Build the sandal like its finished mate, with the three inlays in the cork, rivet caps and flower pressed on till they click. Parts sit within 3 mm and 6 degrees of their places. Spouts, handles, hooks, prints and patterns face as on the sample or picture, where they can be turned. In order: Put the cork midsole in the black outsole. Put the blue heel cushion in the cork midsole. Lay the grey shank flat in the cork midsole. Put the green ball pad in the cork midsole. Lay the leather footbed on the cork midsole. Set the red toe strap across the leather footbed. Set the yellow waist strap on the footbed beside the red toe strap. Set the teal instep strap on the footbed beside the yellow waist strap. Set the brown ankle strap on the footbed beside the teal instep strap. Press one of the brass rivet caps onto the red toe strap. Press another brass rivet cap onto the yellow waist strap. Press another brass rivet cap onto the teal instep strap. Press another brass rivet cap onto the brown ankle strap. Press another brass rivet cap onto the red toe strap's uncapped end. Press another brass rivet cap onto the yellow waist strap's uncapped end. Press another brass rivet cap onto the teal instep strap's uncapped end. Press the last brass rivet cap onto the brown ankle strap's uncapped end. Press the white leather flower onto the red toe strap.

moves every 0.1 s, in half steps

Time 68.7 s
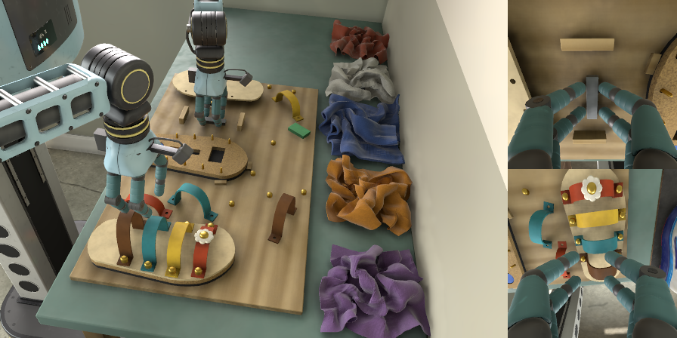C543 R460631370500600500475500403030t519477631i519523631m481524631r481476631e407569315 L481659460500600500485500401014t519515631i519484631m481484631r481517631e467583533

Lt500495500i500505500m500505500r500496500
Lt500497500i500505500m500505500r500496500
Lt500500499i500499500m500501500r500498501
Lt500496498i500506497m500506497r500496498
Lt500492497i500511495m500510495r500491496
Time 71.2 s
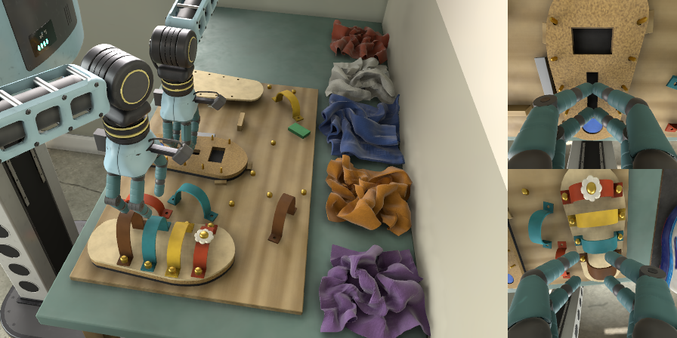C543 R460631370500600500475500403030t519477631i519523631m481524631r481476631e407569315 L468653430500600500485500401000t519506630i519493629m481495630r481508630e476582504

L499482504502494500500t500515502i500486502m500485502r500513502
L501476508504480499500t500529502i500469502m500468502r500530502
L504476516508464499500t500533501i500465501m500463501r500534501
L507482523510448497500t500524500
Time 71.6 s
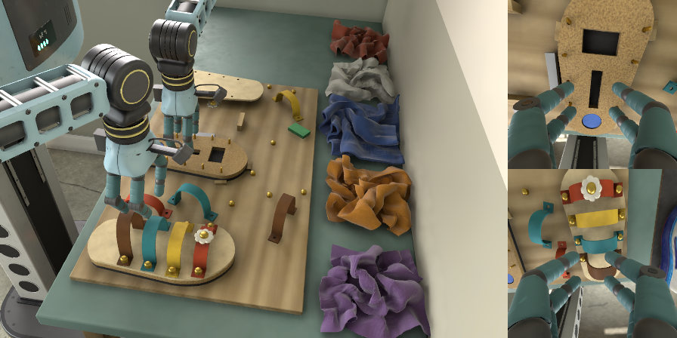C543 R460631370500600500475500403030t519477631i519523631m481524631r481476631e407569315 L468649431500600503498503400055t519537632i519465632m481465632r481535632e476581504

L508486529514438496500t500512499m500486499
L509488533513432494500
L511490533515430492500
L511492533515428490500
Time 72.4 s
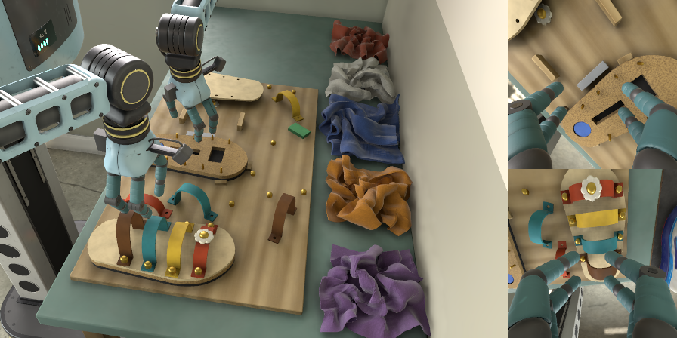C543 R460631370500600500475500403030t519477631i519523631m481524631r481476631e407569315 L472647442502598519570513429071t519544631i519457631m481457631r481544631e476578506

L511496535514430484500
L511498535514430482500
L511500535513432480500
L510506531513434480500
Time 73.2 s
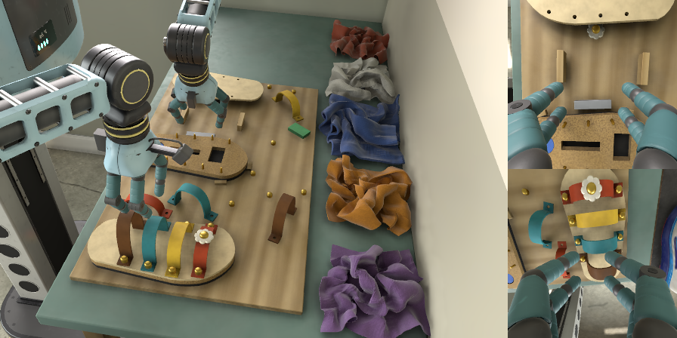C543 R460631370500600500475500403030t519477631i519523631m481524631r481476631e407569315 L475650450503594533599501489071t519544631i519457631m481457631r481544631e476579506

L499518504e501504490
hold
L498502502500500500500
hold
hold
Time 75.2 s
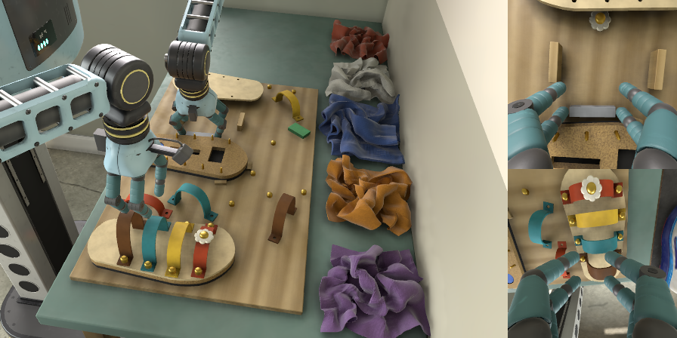C543 R460631370500600500475500403030t519477631i519523631m481524631r481476631e407569315 L475657450503594534600500492063t519540631i519461631m481460631r481540631e476582504

Lt500498500i500504500m500503500r500496500
Lt500495500i500508500m500508500r500491500
Lt500493499i500512499m500513499r500487499
Li500510499
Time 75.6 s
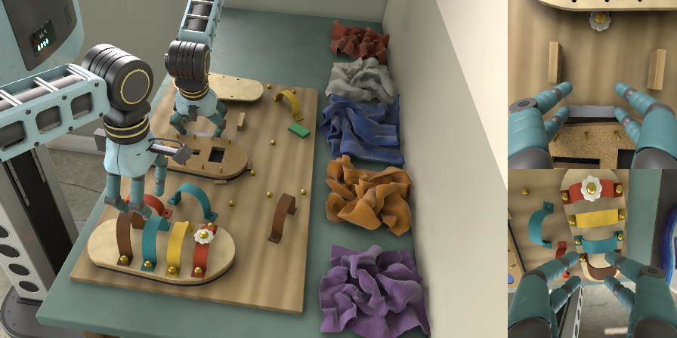C543 R460631370500600500475500403030t519477631i519523631m481524631r481476631e407569315 L475657450503594534600500492048t519534631i519470630m481462631r481538631e476582504

Lt500502500i500495501m500501500r500499500
L498496502i500491501m500501500
L498492502
L498478502i500496500m500503499r500498500
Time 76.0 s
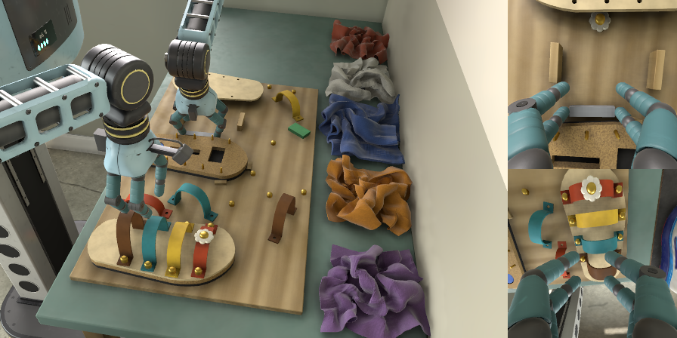C543 R460631370500600500475500403030t519477631i519523631m481524631r481476631e407569315 L475657450503594534600500492057t519537631i519464631m481461631r481539631e476582504

L498460500500502500500t500501500r500497500
L492442485500504500500
L480434460500506500500m500504500
L471446435500506500500r500496500
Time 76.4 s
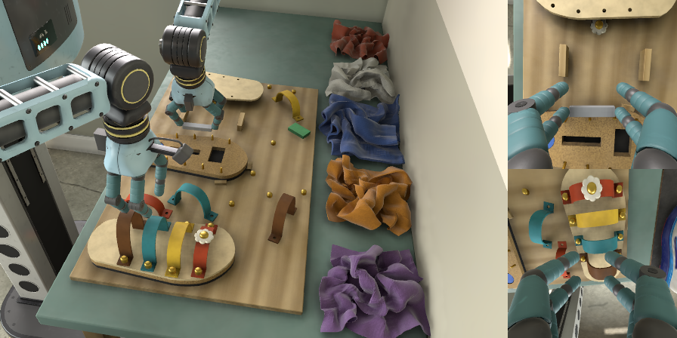C543 R460631370500600500475500403030t519477631i519523631m481524631r481476631e407569315 L474648447504594534599500489058t519537631i519463631m481461631r481539631e476578503

L462470416500506500500
L465500422500506500500m500504500
L474526443m500505500r500495500
L483536468
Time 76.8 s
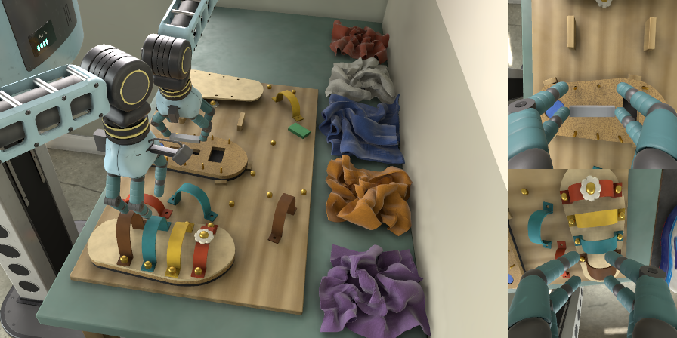C543 R460631370500600500475500403030t519477631i519523631m481524631r481476631e407569315 L469648435504594534599500487058t519537631i519463631m481461631r481539631e476579491

L490534487
L496524499m500505500r500494500
hold
L498504502500502500500m500506500
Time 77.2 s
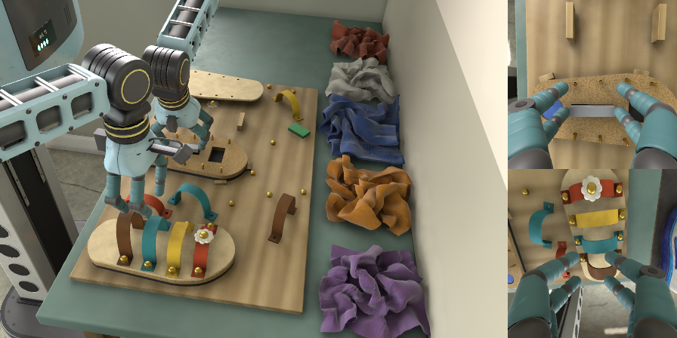C543 R460631370500600500475500403030t519477631i519523631m481524631r481476631e407569315 L468652434505594534599500487058t519537631i519463631m481461631r481538631e476581489

Lr500494499
hold
Lm500507500
hold
L498500500r500494500
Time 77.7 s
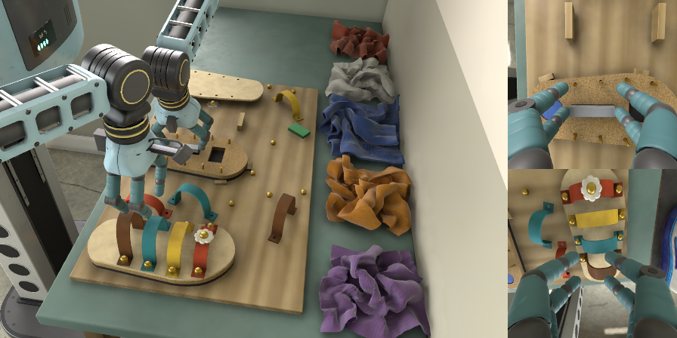C543 R460631370500600500475500403030t519477631i519523631m481524631r481476631e407569315 L468652434505594534599500486058t519537631i519463631m481462631r481538631e476581488

L500502500r500493500
L500504500m500507500
L500506500
L498506500m500508499
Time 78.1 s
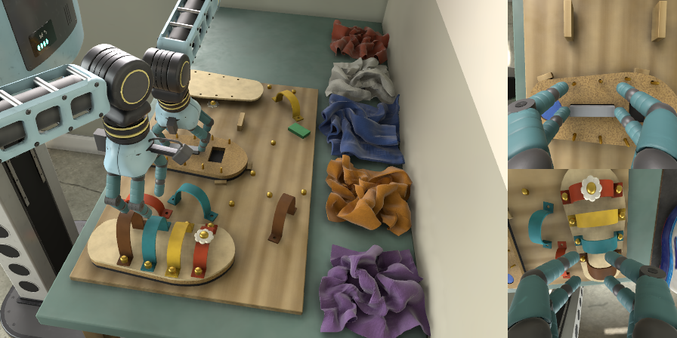C543 R460631370500600500475500403030t519477631i519523631m481524631r481476631e407569315 L469653433505594534599500486058t519537631i519463631m481462631r481538631e476582488

L498506502r500492499
hold
hold
hold
Lt500506500i500494500m500502500r500498500
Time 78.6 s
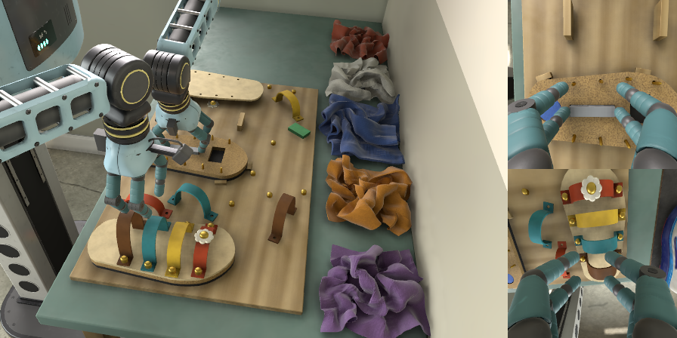C543 R460631370500600500475500403030t519477631i519523631m481524631r481476631e407569315 L469653433505594534599500486059t519537631i519463631m481462631r481538631e476582488

L498500502m500501500r500499500
Lm500501500r500499500
Lm500499500r500499500
Lr500501500
Lm500499500
Lm500498500r500502500
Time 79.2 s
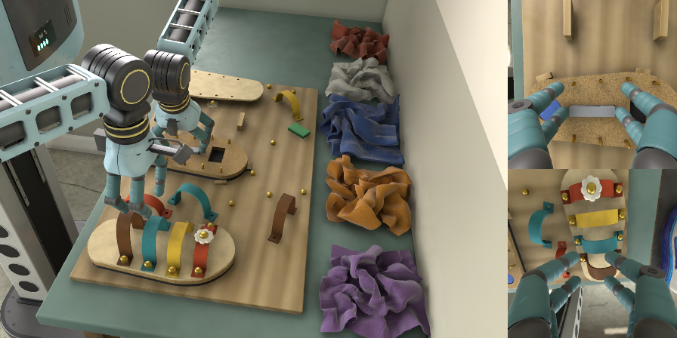C543 R460631370500600500475500403030t519477631i519523631m481524631r481476631e407569315 L469653433505594534599500486070t519543631i519457631m481460631r481540631e476582488

hold
Lm500497500r500502500
Lm500497500r500503500
hold
Lr500503500
hold
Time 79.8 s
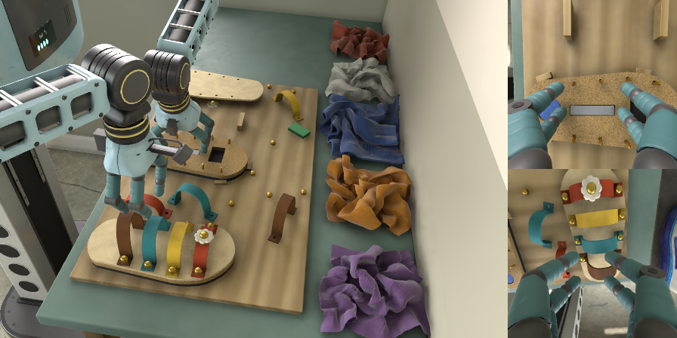C543 R460631370500600500475500403030t519477631i519523631m481524631r481476631e407569315 L468653433505594534599500486070t519543631i519457631m481457631r481543631e476582488

hold
L498486502
L498474502
L498474502r500499500
hold
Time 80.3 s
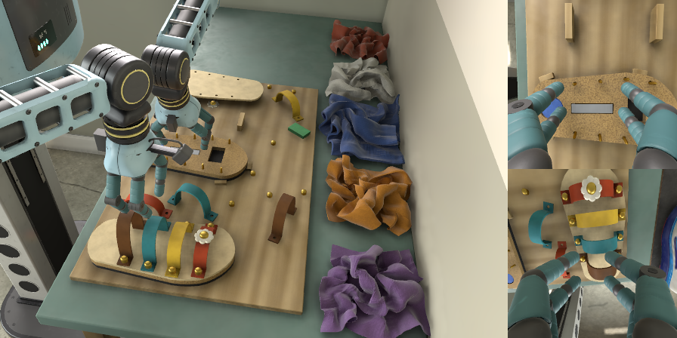C543 R460631370500600500475500403030t519477631i519523631m481524631r481476631e407569315 L469651433505594534599500486070t519543631i519457631m481457631r481544631e476581488

hold
hold
hold
L521494509497490496500t500494500i500506500m500506500r500494500
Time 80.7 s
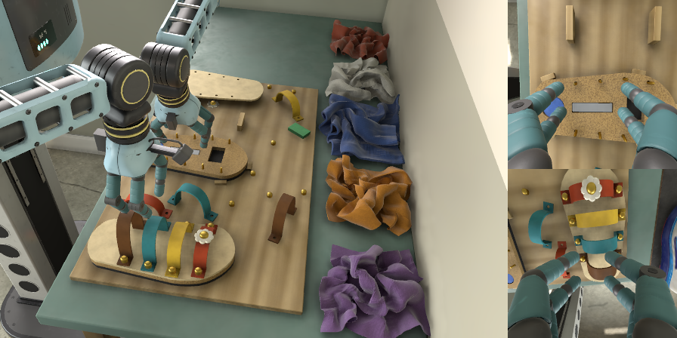C543 R460631370500600500475500403030t519477631i519523631m481524631r481476631e407569315 L469650433505594534599500486069t519543631i519457631m481457631r481543631e476580488

L547490518493478495500t500488500i500512500m500512500r500488500
L580484527489464491500t500488500i500512500m500512500r500488500
L606482538486454490500t500489500i500511500m500512500r500489500
L623484544484448488500t500496499i500505499m500506499r500494499
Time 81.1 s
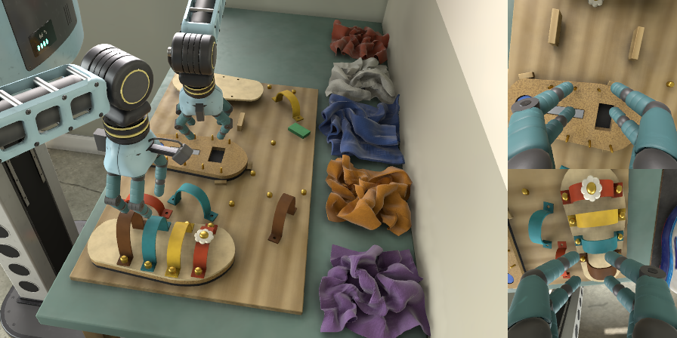C543 R460631370500600500475500403030t519477631i519523631m481524631r481476631e407569315 L482648437502596529600496506043t519529631i519470631m481470631r481530631e477579495

L632488546482444488500t500497500i500504500m500504500r500496500
L636494548480442489500t500497499i500504499m500504499r500496499
L636502550478442489500t500494499i500509498m500508498r500492498
L636510550476442489500t500499500i500503500m500503500r500498500
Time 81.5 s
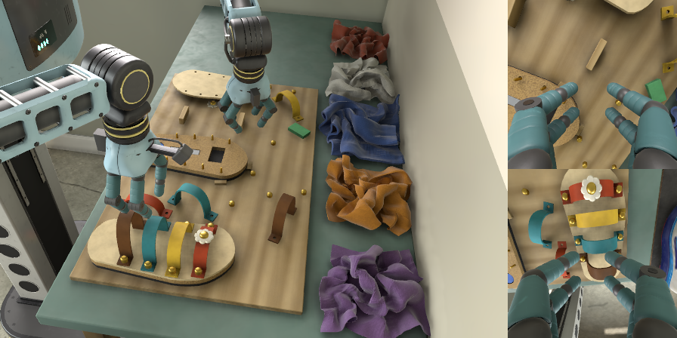C543 R460631370500600500475500403030t519477631i519523631m481524631r481476631e407569315 L504647444499598519592493538032t519524630i519476630m481476630r481524630e476579504

L634516548475444491500t500502501i500499501m500498501r500501501
L628522547477446493500
L615526543477450493500
L594524536481460495500m500499500
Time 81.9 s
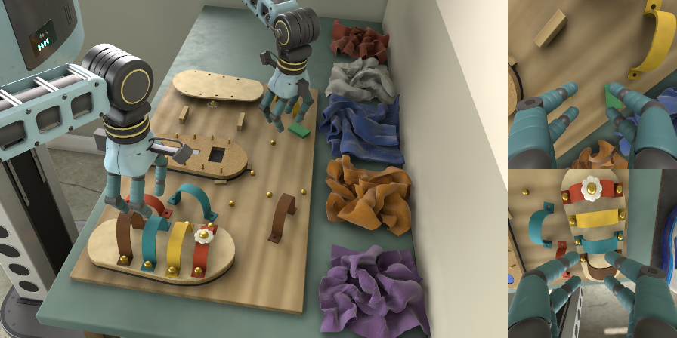C543 R460631370500600500475500403030t519477631i519523631m481524631r481476631e407569315 L524651451499600506576497564037t519527631i519474631m481473631r481526631e476583506

L573520528485468496500i500499500
L545512518489480495500
hold
hold
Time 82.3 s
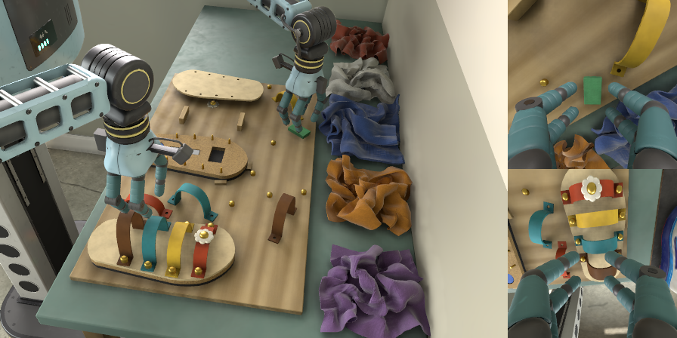C543 R460631370500600500475500403030t519477631i519523631m481524631r481476631e407569315 L532653454500600500569500573037t519527631i519473631m481473631r481526631e476585505

hold
hold
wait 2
L498508500
L498516500500502502500
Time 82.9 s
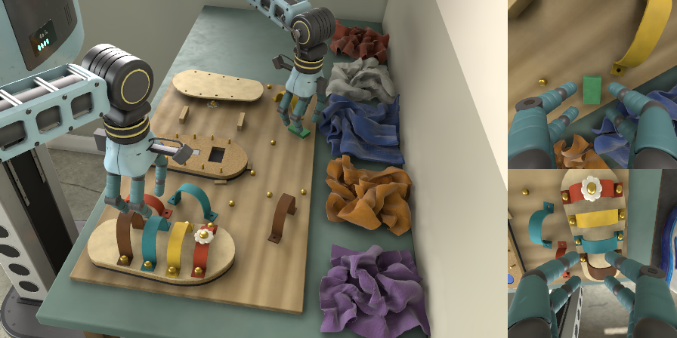C543 R460631370500600500475500403030t519477631i519523631m481524631r481476631e407569315 L532654454500600500569500573038t519527631i519473631m481473631r481526631e476585505

L498526500
L498528500
L496526501
L496520501
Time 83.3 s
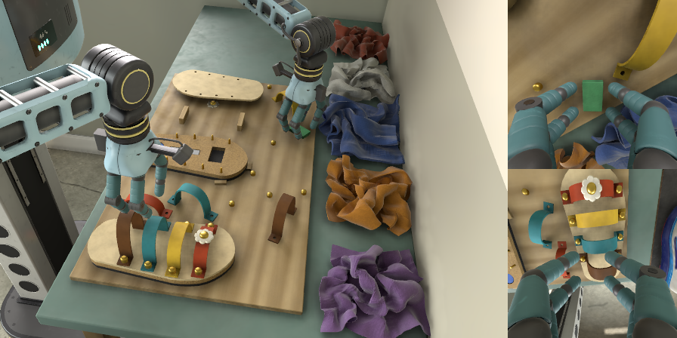C543 R460631370500600500475500403030t519477631i519523631m481524631r481476631e407569315 L532658454499600500569501572038t519527631i519473631m481473631r481526631e476587504

L498512502
hold
hold
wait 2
Lt500489500i500511500m500511500r500489500
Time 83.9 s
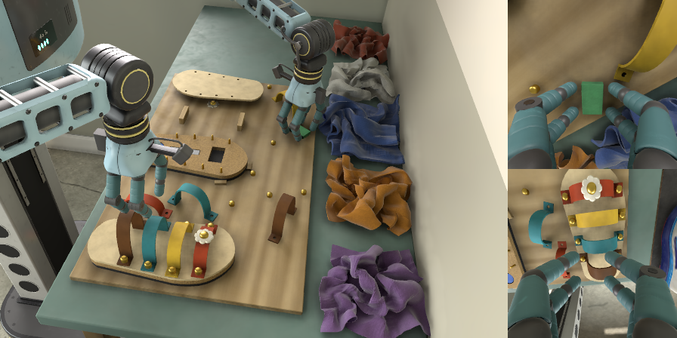C543 R460631370500600500475500403030t519477631i519523631m481524631r481476631e407569315 L532659454499600500569500572037t519527631i519474631m481474631r481526631e476588503

Lt500497499i500505499m500505499r500495499
Lt500494498i500511497m500510497r500489497
Lt500494498i500511497m500510497r500489497
L494490499500502500500
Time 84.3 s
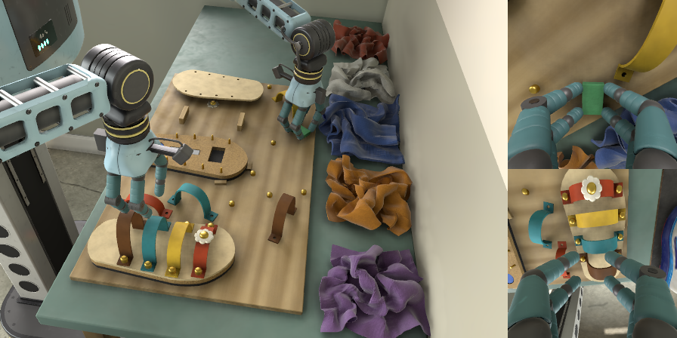C543 R460631370500600500475500403030t519477631i519523631m481524631r481476631e407569315 L532659454499600500569500572023t519520630i519481630m481480630r481520630e476588503

L485474496500506498500i500508498
L468462484500518498500
L439458468500536500500i500509497
L413460454500550500500
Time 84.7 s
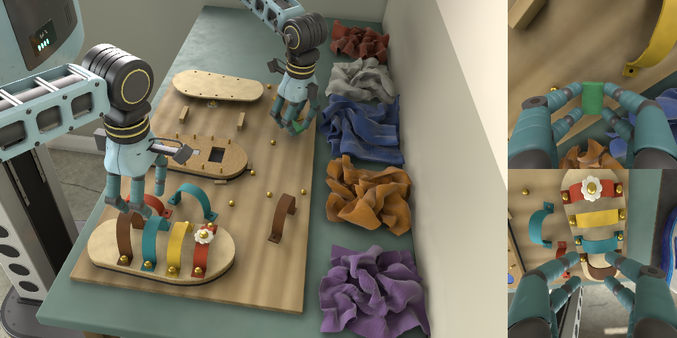C543 R460631370500600500475500403030t519477631i519523631m481524631r481476631e407569315 L526654450500600500578500563023t519520630i519481631m481480630r481519631e476586506

L396462446500560500500
L387468441500564500500
L383472440500566502500e502482498
L382478438500566502500e503480490
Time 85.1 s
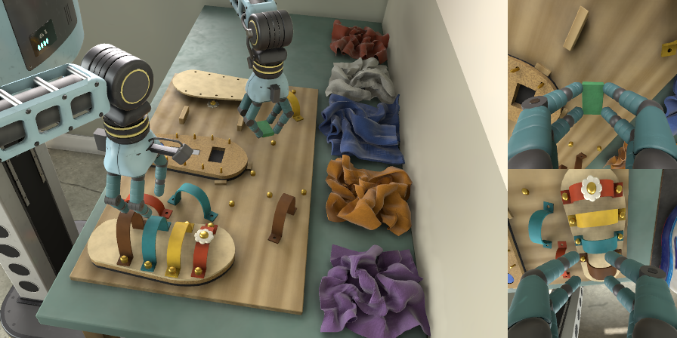C543 R460631370500600500475500403030t519477631i519523631m481524631r481476631e407569315 L508649440501600500595499533023t519520630i519481631m481480630r481520631e476583509

L382482436500568502500e505486475
L385490439500564502500
L393498442500560502500
L413512455500548502500
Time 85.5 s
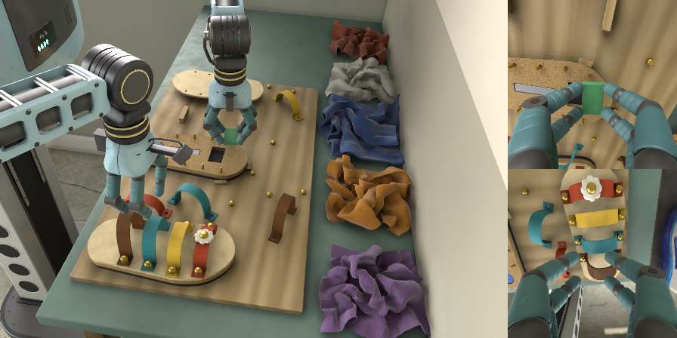C543 R460631370500600500475500403030t519477631i519523631m481524631r481476631e407570315 L491647430501600501600499498023t519520630i519481631m481480630r481520631e476581505

L442528472498534502500
L468534486498520500500
L485530494
L494520499500504500500
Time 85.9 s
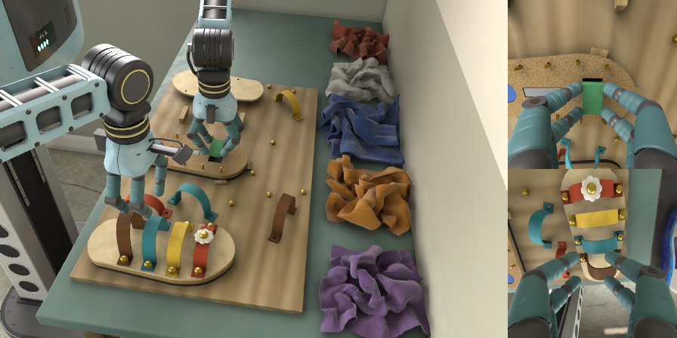C543 R460631370500600500475500403030t519477631i519523631m481524631r481476631e407570315 L485652427500600500599500486023t519520630i519481631m481480630r481520631e476583502

hold
L498504502
hold
hold
hold
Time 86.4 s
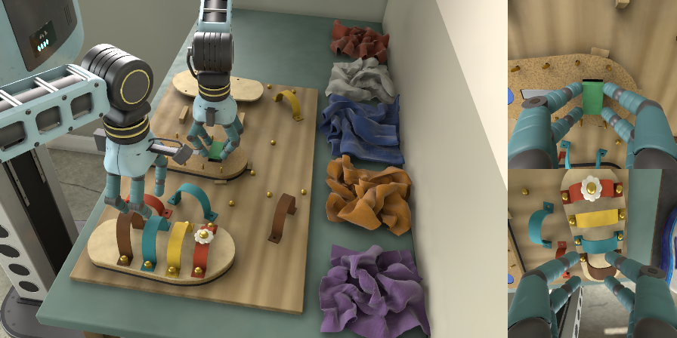C543 R460631370500600500475500403030t519477631i519523631m481524631r481476631e407570315 L485653427500600500599500486023t519520630i519481631m481480630r481520631e476584502

L500502502500498500500
L500504502500496500500
L500508502
L500510502
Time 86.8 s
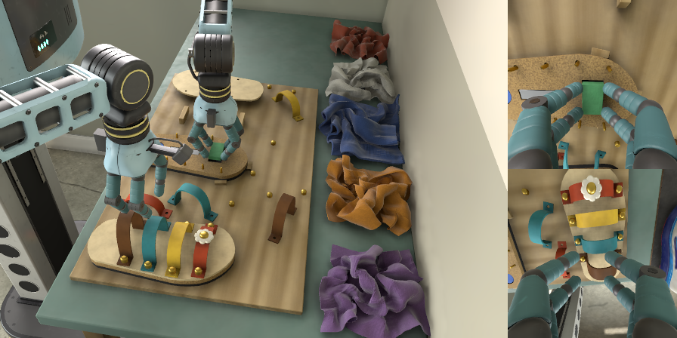C543 R460631370500600500475500403030t519477631i519523631m481524631r481476631e407570315 L485654427500600500599500487023t519520630i519481631m481480630r481520631e476584502

L498508502
hold
L498502502
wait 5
Lt500497500i500504499m500505499r500495499
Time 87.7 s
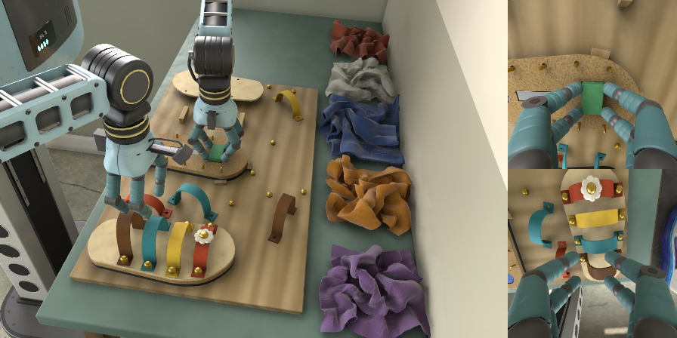C543 R460631370500600500475500403030t519477631i519523631m481524631r481476631e407570315 L485655427500600500599500488023t519520630i519481631m481480631r481519631e476585502

Lt500501500i500501500m500501500r500501500
Lt500502500i500498500m500498500r500502500
Lt500502500i500498500m500498500r500503500
Li500498500
Lr500501500
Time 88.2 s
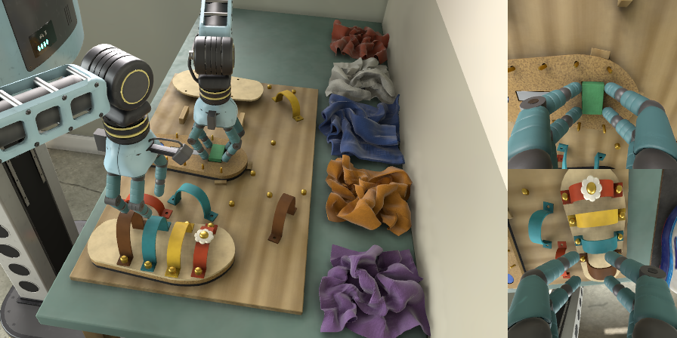C543 R460631370500600500475500403030t519477631i519523631m481524631r481476631e407570315 L486655427500600500599500488027t519523631i519479631m481478631r481522631e476585502

Lm500499500r500501500
hold
Li500498500m500498500
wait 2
L498490500
L498482502
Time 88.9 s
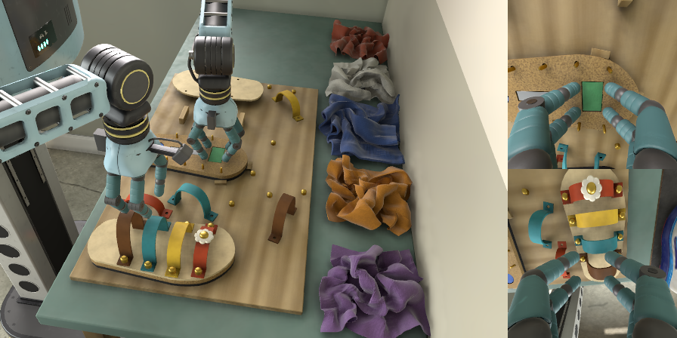C543 R460631370500600500475500403030t519477631i519523631m481524631r481476631e407570315 L485655427500600500599500488029t519523631i519477631m481477631r481522631e476584501

L498482502i500499500r500502500
L498488502t500501500
hold
Li500499500
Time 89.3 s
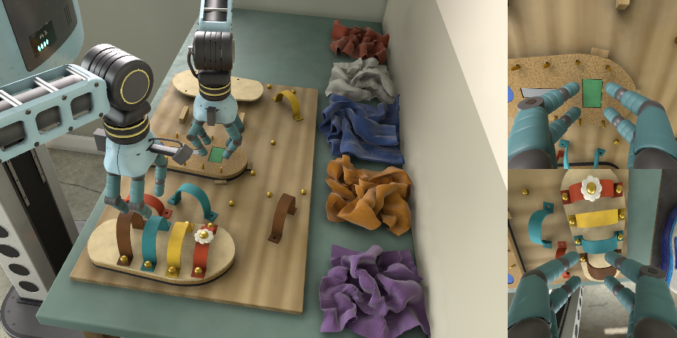C543 R460631370500600500475500403030t519477631i519523631m481524631r481476631e407570315 L485653427500600500599500488031t519523631i519477631m481477631r481524631e476583502

Lt500501500
hold
Lt500513500i500487500m500487500r500512500
Lt500524500i500476500m500475500r500524500
Lt500533500i500466500m500465500r500534500
